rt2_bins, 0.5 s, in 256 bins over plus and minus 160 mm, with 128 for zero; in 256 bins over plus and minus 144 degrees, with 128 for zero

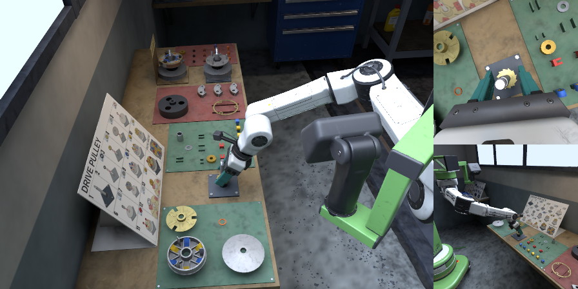R 887 35 51, 40 30 -87, 60 -80 0, 53. Base. Camera 319 572 914, 54 -50 -68, -70 -71 -4

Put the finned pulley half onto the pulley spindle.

0 127 128 201 128 128 128 111 128 128 128
